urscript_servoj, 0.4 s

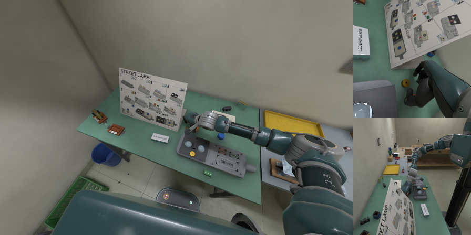R joints 62 37 -94 102 37 -43 40, 503 15 880, 2 1 -100, 73 69 3, 23, tips 17 21 106, 17 73 108, 7 44 74, -10 40 66, -21 39 59. Torso joints 801. Base. Camera 124 11 1511, 56 12 -82, 20 -98 0
servoj([1.0759, 0.6378, -1.6434, 1.7840, 0.6542, -0.7436, 0.7030])
rq_move(194)
set_thumb([0.017, 0.021, 0.106])
set_index([0.017, 0.073, 0.108])
set_middle([0.007, 0.044, 0.074])
set_ring([-0.010, 0.040, 0.066])
set_little([-0.021, 0.039, 0.059])
set_torso([0.801])
set_base([0.000, 0.000, 0.0000])

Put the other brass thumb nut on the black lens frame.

servoj([1.0483, 0.6248, -1.6396, 1.7658, 0.6221, -0.7389, 0.7202])
set_ring([-0.010, 0.040, 0.065])
set_little([-0.022, 0.039, 0.059])
set_base([0.000, 0.000, -0.0004])
